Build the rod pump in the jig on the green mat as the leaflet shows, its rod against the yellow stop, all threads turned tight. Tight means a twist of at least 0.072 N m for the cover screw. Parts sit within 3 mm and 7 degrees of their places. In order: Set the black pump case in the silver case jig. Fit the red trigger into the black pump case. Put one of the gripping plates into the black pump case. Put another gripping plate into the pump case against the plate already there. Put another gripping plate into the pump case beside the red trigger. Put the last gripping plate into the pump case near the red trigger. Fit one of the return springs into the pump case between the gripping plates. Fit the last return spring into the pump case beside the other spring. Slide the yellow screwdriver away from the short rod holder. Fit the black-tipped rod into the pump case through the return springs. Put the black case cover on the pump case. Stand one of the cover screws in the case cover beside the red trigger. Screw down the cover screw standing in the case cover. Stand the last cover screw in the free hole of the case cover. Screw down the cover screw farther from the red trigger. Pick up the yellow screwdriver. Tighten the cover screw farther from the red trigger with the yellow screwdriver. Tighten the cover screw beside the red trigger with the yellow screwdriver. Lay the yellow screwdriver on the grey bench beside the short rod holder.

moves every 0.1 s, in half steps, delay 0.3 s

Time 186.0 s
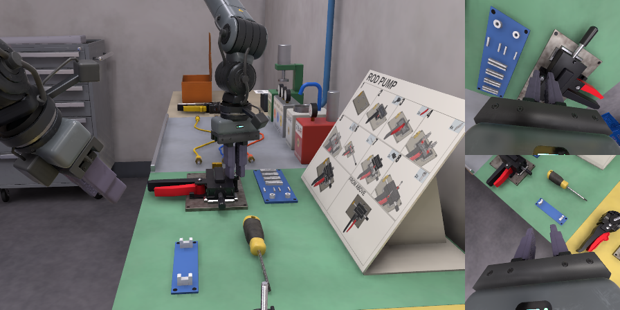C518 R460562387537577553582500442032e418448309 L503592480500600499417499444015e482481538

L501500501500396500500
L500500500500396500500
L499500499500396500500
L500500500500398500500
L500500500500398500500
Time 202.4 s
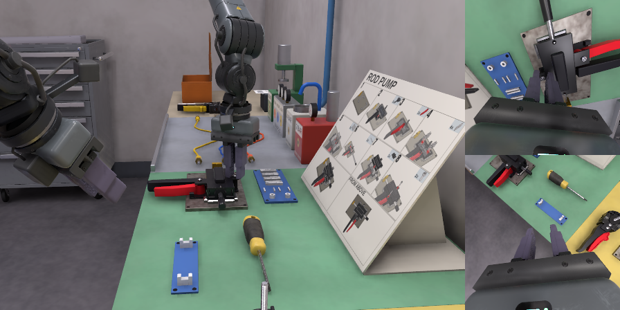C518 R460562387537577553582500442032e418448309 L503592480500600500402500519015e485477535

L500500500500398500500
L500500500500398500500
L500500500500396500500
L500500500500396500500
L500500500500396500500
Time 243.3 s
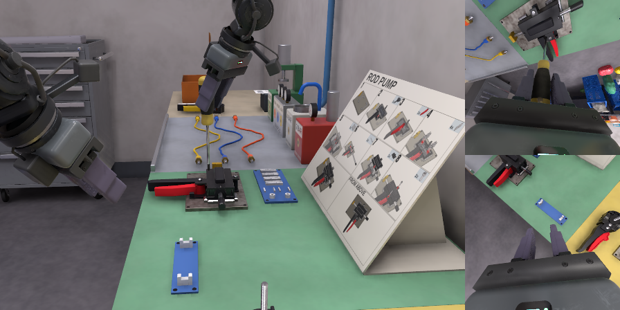C518 R460562387537577553582500442032e417448309 L490551476457589517461499408036e491446520

L530492506500436500500
L530492506500438500500
L528494508500440500500
L527498506500446500500
L518514504500464500500
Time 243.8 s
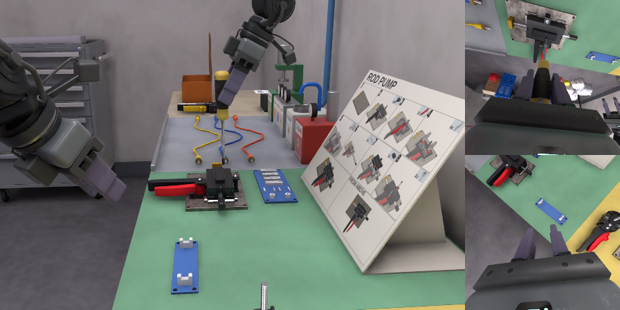C518 R460562387537577553582500442032e417448309 L498549478455589489522499402036e488452539

L507528501500486500500
L501524499499496499500
L500510500e501500501
L501502501
L503500500500500500500
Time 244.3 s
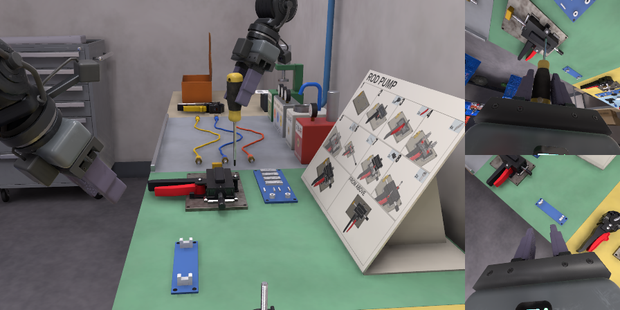C518 R460562387537577553582500442032e417448309 L503552479461588475553499415036e485458547

hold
hold
hold
hold
L499506501
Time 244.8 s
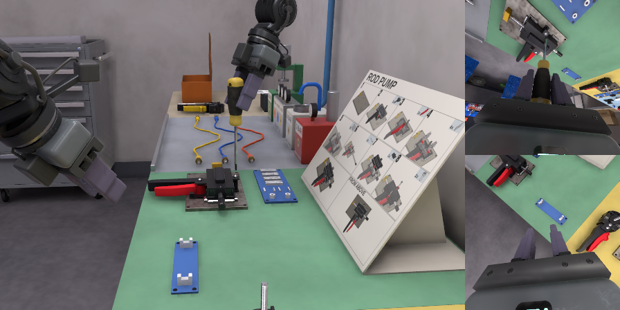C518 R460562387537577553582500442032e417448309 L503553479461589474554499416036e485457547

L499512501501500499500
L499514501
L500510500
L500510500
L500508500
hold
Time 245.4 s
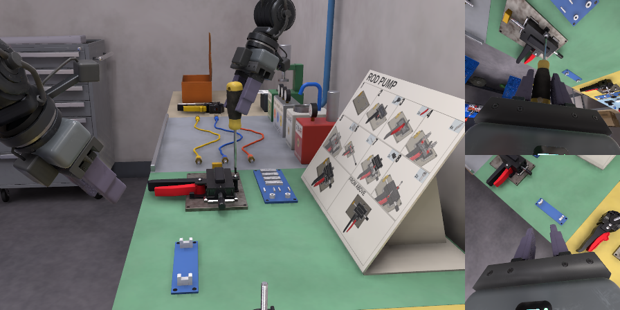C518 R460562387537577553582500442032e417448309 L503555479462589475554499416036e485458546

hold
L500500500500508500500
L500500500500518500500
L501500499503522500500
L500500500501524499500
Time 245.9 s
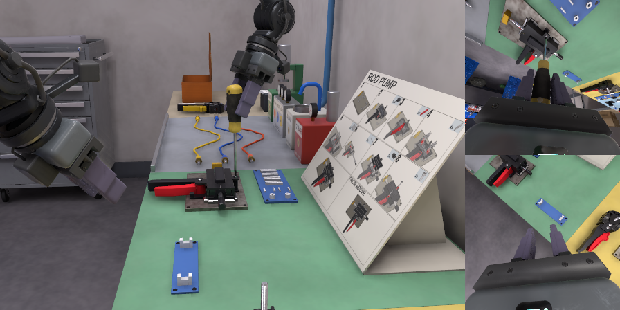C518 R460562387537577553582500442032e417448309 L503556479461589475552499414036e485459546

L500500500501518499500
hold
hold
L500500503499504499500
hold
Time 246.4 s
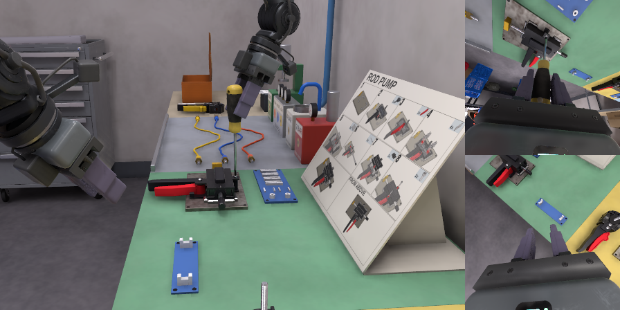C518 R460562387537577553582500442032e417448309 L503556479458589482540500408035e487457540

hold
L500500500501518499500
L500500500501534499500
L500500500500538500500
L500500500500536500500
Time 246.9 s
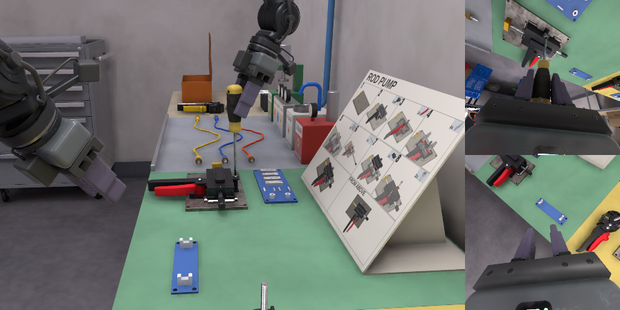C518 R460562387537577553582500442032e417448309 L503556479458589483536499407035e488457539

L500500500501524499500
hold
hold
hold
L500494500500498500500
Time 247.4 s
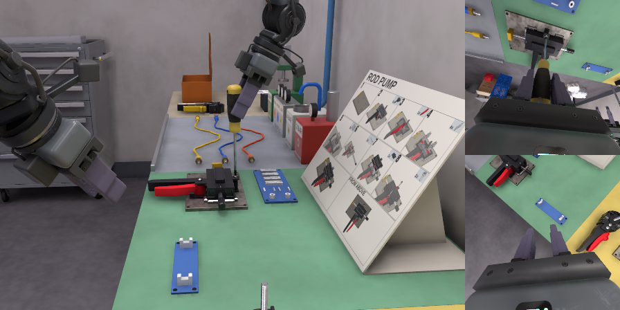C518 R460562387537577553582500442032e417448309 L503556479455589493515500401035e490454530

L501488499500492497500
L501488493501498493500
L501498484501510487500
L502516466502526474500
L504532452502538463500
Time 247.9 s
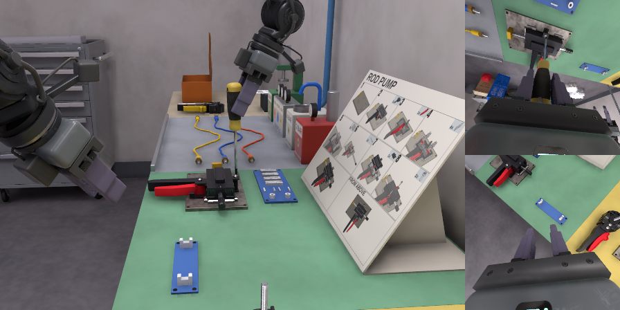C518 R460562387537577553582500442032e417448309 L503555479458590492517499402036e489453532

L506538445500544459500e506494456
L507538443497544456500e507496457
L506536442493546455500e503500465
L506536439488546458500e502508472
L505536436483546459500
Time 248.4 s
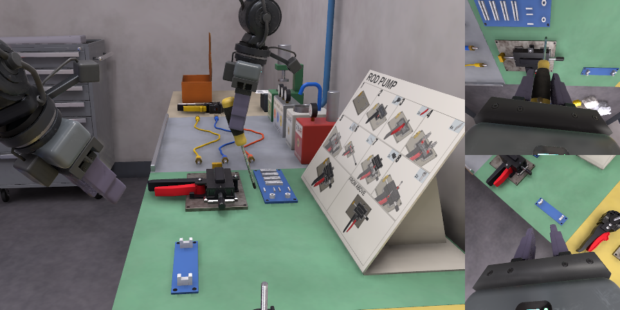C518 R460562387537577553582500443032e417448309 L504563466489599502482500402036e491452523

L504536435481546459500
L503534433476546461500e496542507
L500532431474546464500e491566536
L500532431468546467500e482586554
L498534432465546470500e475590559
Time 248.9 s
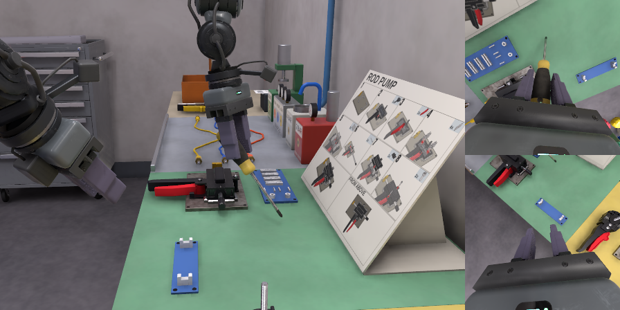C518 R460562387537577553582500442032e417448309 L505573448525595482441500419036e491458518

L497532434464544471500e466596550
L495530432461544474500e459600538
L494528431460546478500e451602525
L494530434458546480500e452592501
L494538448464538485500e461574474
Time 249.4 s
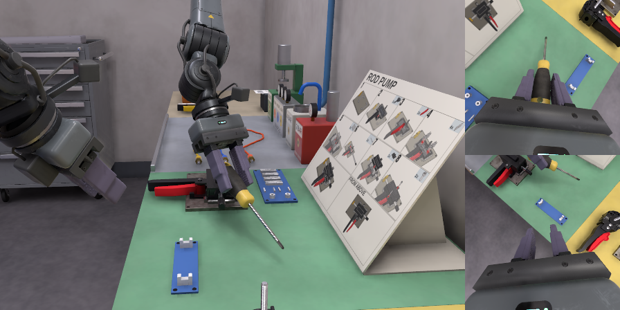C518 R460562387537577553582500442032e417448309 L503582428531574441412499452036e484482530

L495544462473528491500e462568464
L497552480484516496500e461562471
L498554496e467548474
L500542503e478528479
L501524501e487516485
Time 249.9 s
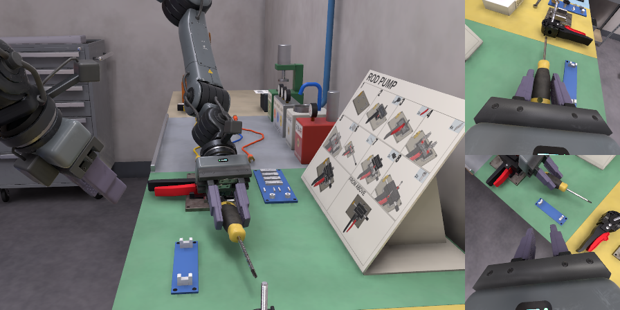C518 R460562387537577553582500442032e417448309 L501593415516551416402499481036e472503525

L501512501e496508493
Le499502499
hold
hold
L500502500500498500517
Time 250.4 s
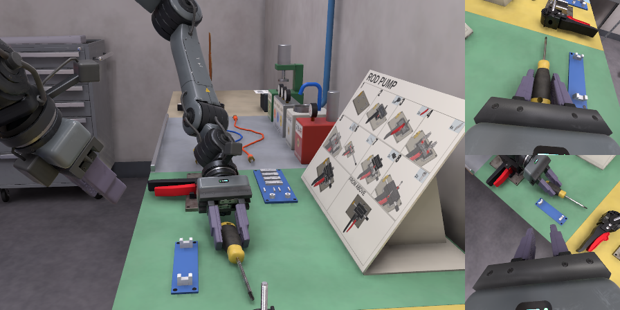C518 R460562387537577553582500442032e417448309 L502599416516551416402499481036e469507522

hold
L499502501500500500500
hold
hold
hold
L501494499
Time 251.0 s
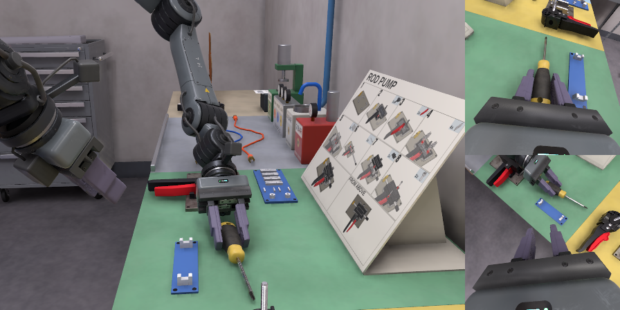C518 R460562387537577553582500442032e417448309 L502599416516551416402499481041e469507522

L501470499
L500446503
L499432516
L494426527
L491422538
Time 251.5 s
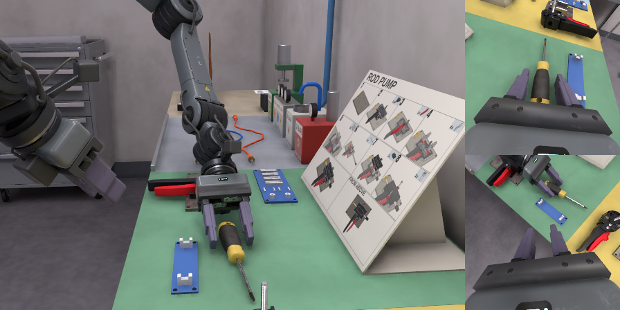C518 R460562387537577553582500442032e417448309 L501595416516551416402499481053e471504525

L491420547e519440570
L490418551e513436570
L488424547
L494454527
L499486507
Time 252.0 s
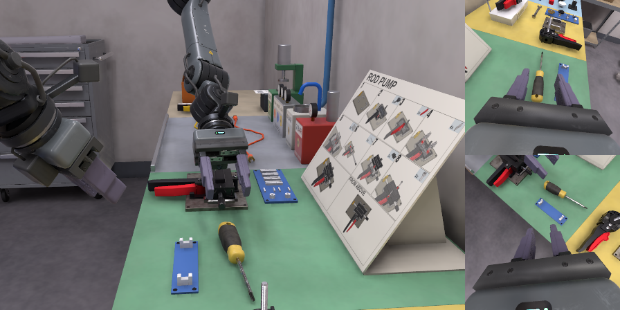C518 R460562387537577553582500442032e417448309 L500574425517551416402500480053e477488544

hold
hold
hold
hold
hold
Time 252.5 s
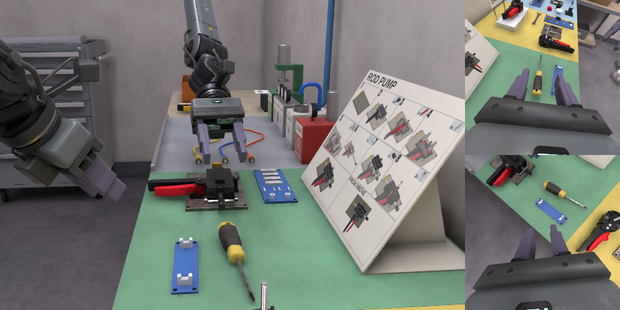C518 R460562387537577553582500442032e417448309 L499565430516551416402499481053e477484549

L499502499
hold
hold
hold
hold
hold
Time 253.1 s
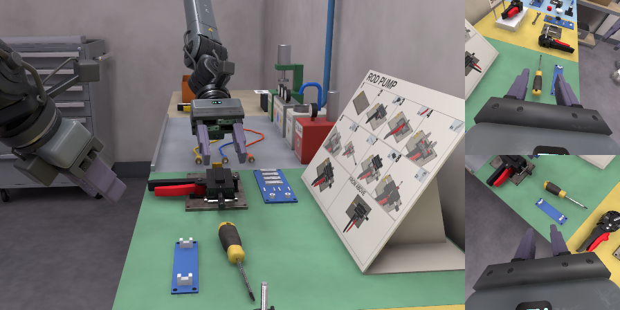C518 R460562387537577553582500442032e417448309 L498566430516551416402499481053e477484549

hold
hold
hold
hold
hold
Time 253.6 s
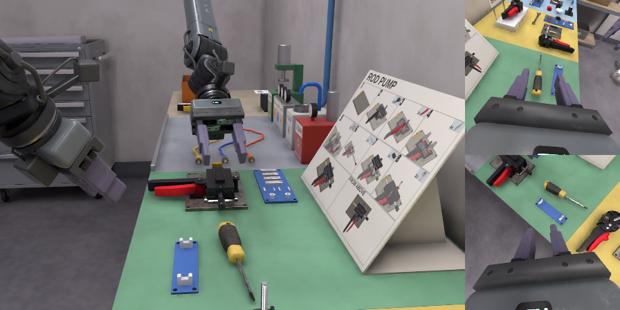C518 R460562387537577553582500442032e417448309 L498566430516551416402499481053e477484549

hold
hold
hold
hold
hold
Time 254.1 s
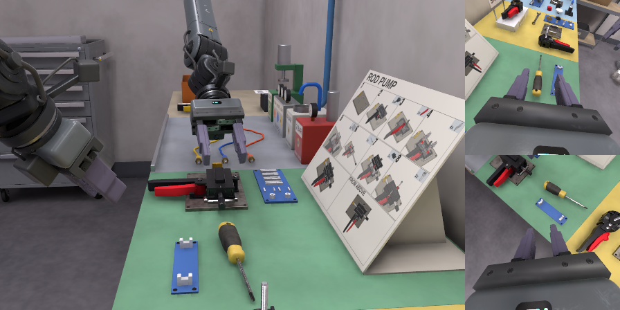C518 R460562387537577553582500442032e417448309 L498566430516551416402499481053e477484549

done
